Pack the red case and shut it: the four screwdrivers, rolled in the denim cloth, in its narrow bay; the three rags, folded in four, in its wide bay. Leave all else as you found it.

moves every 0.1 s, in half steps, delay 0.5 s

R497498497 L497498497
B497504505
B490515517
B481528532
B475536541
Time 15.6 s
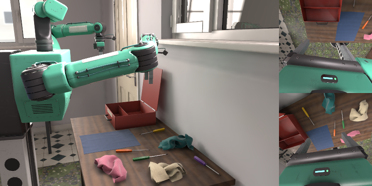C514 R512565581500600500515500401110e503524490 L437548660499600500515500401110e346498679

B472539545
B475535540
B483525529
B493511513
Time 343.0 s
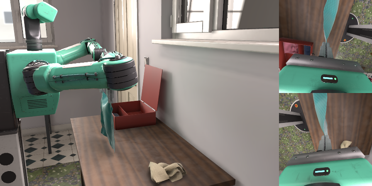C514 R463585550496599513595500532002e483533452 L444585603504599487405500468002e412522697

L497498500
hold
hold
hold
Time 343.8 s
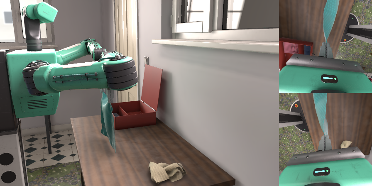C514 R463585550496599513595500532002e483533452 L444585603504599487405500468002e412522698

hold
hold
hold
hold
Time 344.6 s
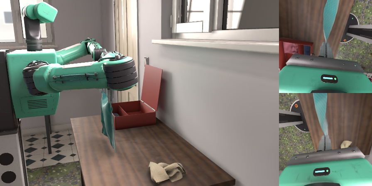C514 R463585550496599513595500532002e483533452 L444585603504599487405500468002e412522698

R526528506500500500500 L525526511e504514501
R530528507499500502500 L529528512500500503500e510514495
R538528511497500503500 L537530513e511520496
R545530515497500503500 L544532516499498504500e512524495
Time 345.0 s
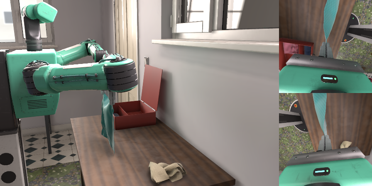C514 R465588550496599513595500532002e483534452 L446588604504599487405500468002e412524698

R548532517498500506500 L550530519500498506500
R551530520498500506500 L551530517500500506500
R553530518497500503500 L552532515499500504500
R553532518497500503500 L553534518499500504500
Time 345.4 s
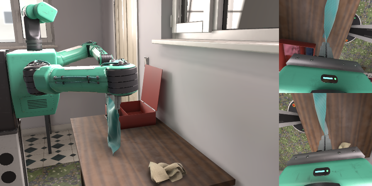C514 R472595552494599512595501532002e484538453 L453594606503599487405498468002e413527698

R550532519497500503500e514512533 L551532520499500504500
R551530517497502503500e514508533 L551532517500500506500
R553530518497502503500 L551532517
R551532517496500505500 L551532517499500504500e522518480
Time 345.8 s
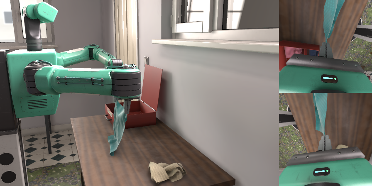C514 R484602556490599510594506532002e487542458 L464602610498599486405494468002e417532696

R548532517e513520540 L548532517499500504500
R544532516497500503500e512512536 L544532516502500504500
R542532515 L542532515500500503500
R538534514499500502500 L537534513500500503500
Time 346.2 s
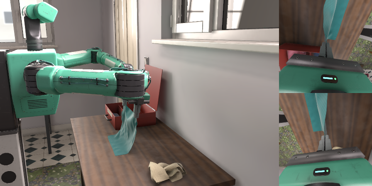C514 R496610560487599508594510532002e489545464 L477610614494599486406489468002e421538693

R537532513499500502500 L537530513
R533532510499500502500 L534532513502500501500
R529530512499500502500 L531530510
R528528510 L528532508500500503500
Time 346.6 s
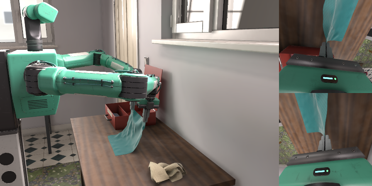C514 R507618564483598505594514532002e492548472 L488617618490598486406486469002e426541689

R526528509497500500500 L525530511
R523526507 L521526510
R512514505500500500500 L512514505
hold
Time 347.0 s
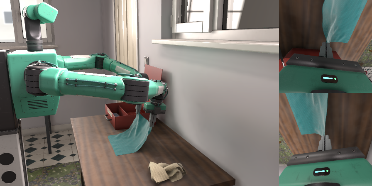C514 R515625567482598504593516532002e494553478 L496625621488598486406484468002e430547685

R496498499
hold
hold
hold
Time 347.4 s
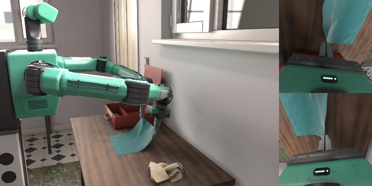C514 R521632569481598503593517532002e494557484 L502631623487598486407483469002e433552681

R477488493502500491500 L483490496504500493500
R456480487504500483500e494480461 L465482489507500485500
R446476480504500480500e492476457 L453478487508500481500
R445478482505500478500e491482458 L452482486508500481500
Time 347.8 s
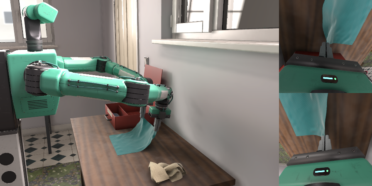C514 R521632569481598503593517532002e494557484 L502631623487598486407483469002e434552680

R445488482505500478500e488490453 L450490484508500478500
R443494481505500478500e488492461 L449494486509500477500
R439500480507502477500 L445498482511500478500
R436504480506502474500 L437504481511500478500
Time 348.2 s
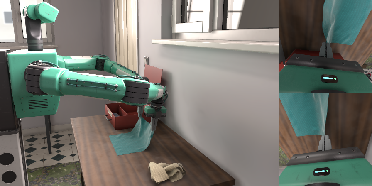C514 R516629567490599505594508532002e494555479 L497629621494599490406492468002e431549683

R434508479505502473500 L436508480512500476500e495492506
R437514478504502474500 L439514482513500475500
R440518481505502475500 L442518482514502478500
R442524482505504475500 L443524483512502479500
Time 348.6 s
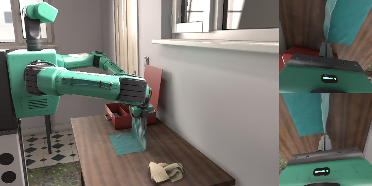C514 R505627563505600509594493532002e491551469 L488627618510599496405508468002e426544689

R447532482505504475500 L450532484512500479500
R449540483504504477500 L452540486512500479500
R455542485505502478500 L458542488510500479500
R465542489504502480500 L465540489508500481500
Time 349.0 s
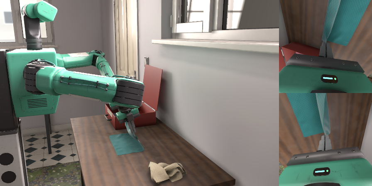C514 R489630558527595513591470529002e489552463 L472630613530595506409530471002e424543691

R471540491503502484500 L471538491507500485500e516542475
R475536492505500488500 L475536492506500490500
R480532493503500490500e496528507 L480532496505500491500
R483530496502500491500 L484528497502500491500
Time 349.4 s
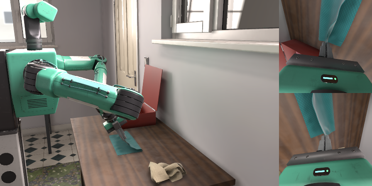C514 R478638554544588516585453525002e487562463 L462637610545588514415547475002e427551687

R488528498502500491500 L488528498502500491500
R491524498502500494500 L493524499504500493500
R496512499501500496500 L496514499
hold
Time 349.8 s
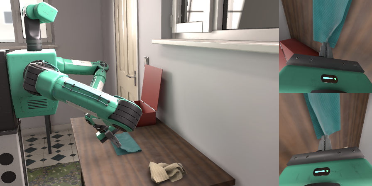C514 R472646552554582519579443523002e485574464 L456646608554582518421557477002e431561682

hold
L497498500
R498498499500500500510 L497498500500500500510
R498500499500500500505 L497498500500500500505
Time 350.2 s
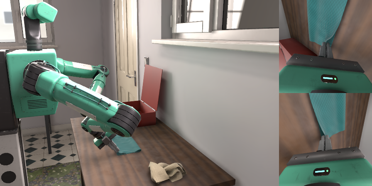C514 R470652551558579520576439522002e484579466 L454652607558579520424561478002e431568680

R497500500500500500497
R497498500
L497498500498500499505
hold
hold
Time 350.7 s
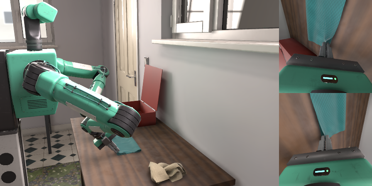C514 R470652551558579520576438522012e484579466 L454652607558579520424561478010e431569680

hold
hold
hold
hold
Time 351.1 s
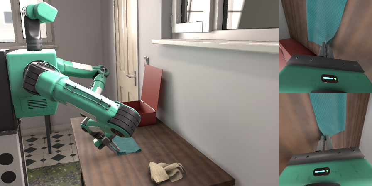C514 R470653551558579520576438522008e484580466 L454652607558579519424561478008e431569680

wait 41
R497498500500500500503 L498500499501500498503
hold
R496498499 L496498499500500500503
R493496499 L493498499
R488494498500500500503 L488496498
R485492496 L483494496
R484490494500500500504 L480490493500498500505
R485486496497496500500 L482486493497496503500
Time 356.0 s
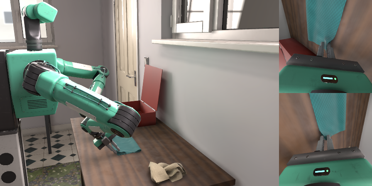C514 R470652551558579520576439522011e484580466 L454652607559578520425562478011e431569679

R490482499493492502506 L488482495493494505506
R495472506489490507500 L491472498490490505500e495484512
R495464512489488507500 L491464498489488507500e496478515
R495474509492492504500 L496474499492492504500
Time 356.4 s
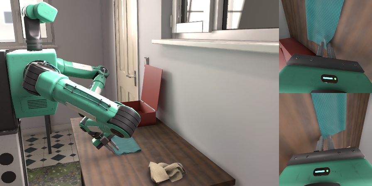C514 R468651550558579520576439522014e483580466 L452651607559579519424562478013e431570679

hold
hold
hold
R498498499
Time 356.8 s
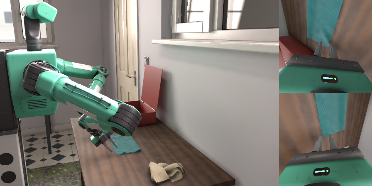C514 R466647550555581519576442529024e485577467 L449647605555581519424558472024e430569680

hold
R500498500 L498500499
hold
R498500499
hold
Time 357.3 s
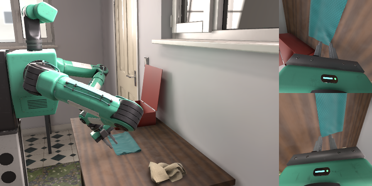C514 R465644551553583518576444533024e486575468 L449644605553583518424556467024e429567682

hold
R502490510495492503503 L500492500496492502503
R506482521489484507506 L502486501489484504506
R508478528487480510500e521456525 L503484503486480504500
R507480529487478510503e520454530 L502484501486478504503
R507480532487478510500 L502484501486478504500
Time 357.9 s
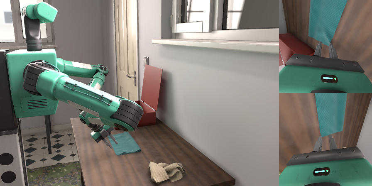C514 R466644551553583518576444533024e486574468 L449644605553583518424556467024e430567682

R507480532485478511504 L503486500486478504504
R508482533484476510500 L504488501486478504500
R510486535484474510503 L504490501483476504503
R510490540483474511500 L503492500483476504500
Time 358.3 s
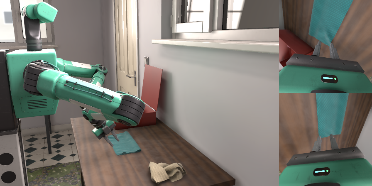C514 R467642555548586517574450544030e489569471 L449642605550585518427552456030e428568684

R512494542483474511500 L503494500485476506500e487504512
R512496544487474512500 L504498501486474504500
R512498547490472515503 L504500501486472504503
R514500551490470515500 L503500503486472504500
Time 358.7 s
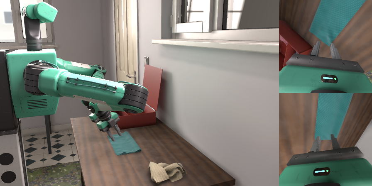C514 R469638562538591514568462562037e493560478 L450639605544588516434544439037e425569686

R516500555490470515500 L503500503487472502500
R515500557490470515500 L503502503487472502500
R515498557491470514504 L504502501486472504504e489508507
R513498556491470514500 L506502502486472504500
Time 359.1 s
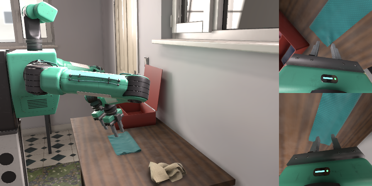C514 R472636572527596509557477579040e495553488 L452638606537592513447533422040e422570689

R510500553491470516500 L506502502488472505500
R507502550490470515500 L503502503488472505500
R506502549491470514500 L504504501487472502500
R502504544494472513500e493508552 L504506501490474502500
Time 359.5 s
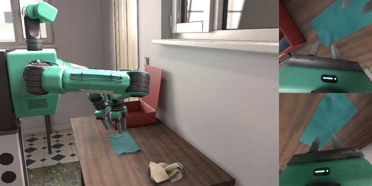C514 R476637584513599506539490592043e496551499 L453639606532594511465523409043e418574690

R499510541498472512500 L504510501490474502500
R499518538499472510500 L506514502490474502500
R500524534499474510500 L506518502492476504500
R498528533499476510500 L504522501493476502500
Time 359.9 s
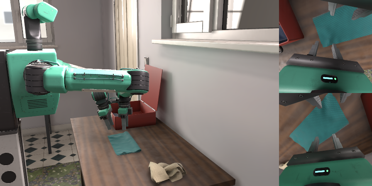C514 R478637596501600499517500599047e495552511 L454640607526596508485512402047e416576692

R497532531499476510500 L504524501493476502500e491514498
R497532529499478510500 L504524501493478502500
R495530525499480507500 L504522501493480502500
R495518512499488504500 L500514500
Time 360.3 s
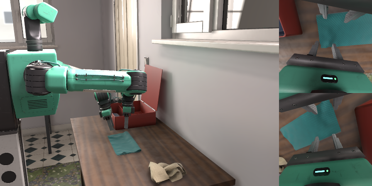C514 R479640606492600495495504600047e493555522 L456642608523597505505504400047e413581692

hold
hold
hold
hold
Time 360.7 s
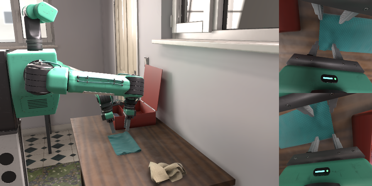C514 R479647614485598492476504597047e490562531 L457648608520598504524499403047e411584692

hold
L500498497
R498498499
hold
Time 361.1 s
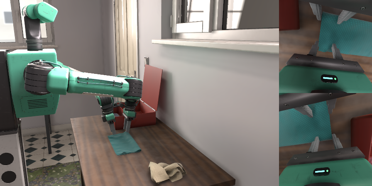C514 R478650615483598490471505596047e489564533 L457650608519598503528497404047e410586692

hold
R498506496502498501500 L503504497501498498500
R497514495503496503500 L507512495503496500500
R497516495503496503500 L505514497503494500500
R497514495503496503500 L505514497503494497500
R497512497 L504512498
R497510497 L501508498
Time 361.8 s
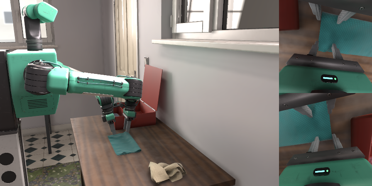C514 R478650615483598490471504596047e489564533 L457650608519598503528497404047e410586691

R497508497 L498506499
R498506499 L498506499
R498504499 L498504499
R500504497 L498502499
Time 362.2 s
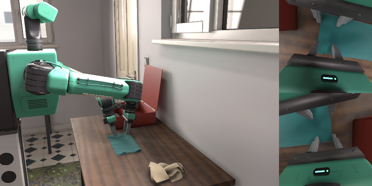C514 R478653615481598492468502595047e488567532 L459653608520598505531498405047e411588690

L498502499
hold
hold
hold
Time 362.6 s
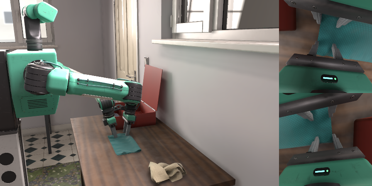C514 R477655615481598492468502595047e488568532 L459655608521598505532499405047e411589689

R500502497496500499497 L500502497500500500497
R500502494493498499495 L500502497500500500495
R500502494494498498494 L501502496
R500504494497500497495 L500502494499500502495
R500504494 L500502494
R501504493499500502495 L501502493498500499496
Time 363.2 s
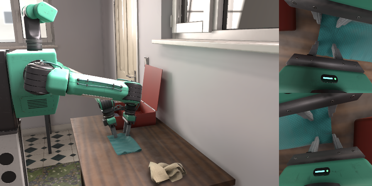C514 R477656615481598492468501595047e488569532 L459655608521598506532499405047e411589689

R501504490 L501502493
R501502490498500499495 L501502493500500500495
R501502490e502496501 L501502493
R501502490500500500496e502496501 L501502493500500500495
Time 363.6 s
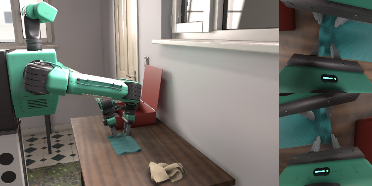C514 R478656615482598489467505594037e488568534 L459655608520598505532499405037e411589689

R501502490 L501502493
R501502490498500499493 L502502491500500500494
R501502490 L501502490
R502502491500500500494 L501502493498500499493
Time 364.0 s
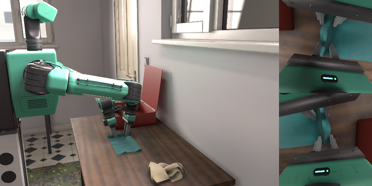C514 R478656614482598489467505594028e488568533 L460655607520598505532499405029e412589688

R502502491502500501500 L501502493
R499502492502502501495 L498502493500500500496
R499500492 L499502492
R501500490 L501502493
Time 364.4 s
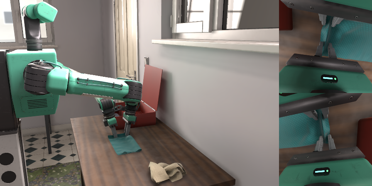C514 R478656612482598489467505594018e488567532 L460655606520598506532499405019e413590687

R502500491502500501500 L501502493
R501500493 L499502492500500500495
hold
hold
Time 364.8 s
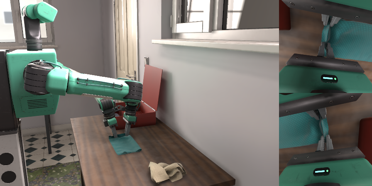C514 R479656611482598490467504594007e489567531 L461655604521598505532498405008e413590686

hold
R500488497 L497490497e507490501
R501476496 L497476497
R501464496503502500495 L500464497502502501500
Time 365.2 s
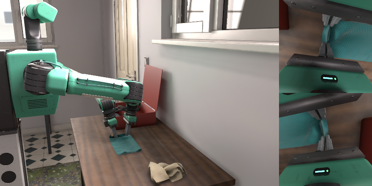C514 R479655610481598491467503595007e489567529 L461655603521598505532498405004e414591685

R498456496503504500500 L500458497
R498452496503504500500 L498452499502504501500
R501448496502506501500e508470491 L500446500502506501500
R504440493502512501500 L503440500502512501500
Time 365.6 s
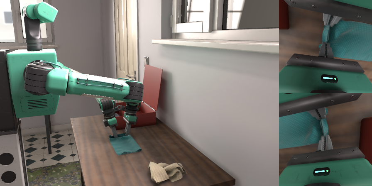C514 R479654610481598491468503595005e490567528 L461654603521598505532498405004e414590686

R506436490502518501500 L503436500500518500500
R507434485500522500500 L504432501500520500500e510456513
R507430485500524500500 L504430501500524500500e510452513
R509432484500526500500 L507432501500526500500e508454512
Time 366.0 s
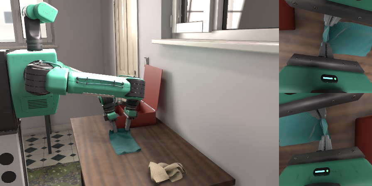C514 R480645609481598493470501595002e492562525 L461644603520598505529499404004e416586686

R507440485500524500500 L507438501500524500500
R505462491500514500500 L503462500500514500500
L500488500
R498498499500502500500
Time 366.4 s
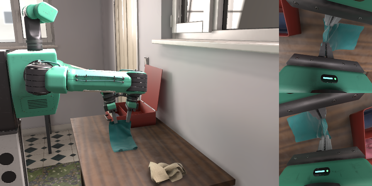C514 R481630607480598497485500599002e494554520 L462630604521598503516500401004e419577689

hold
hold
L497498497501502498500
hold
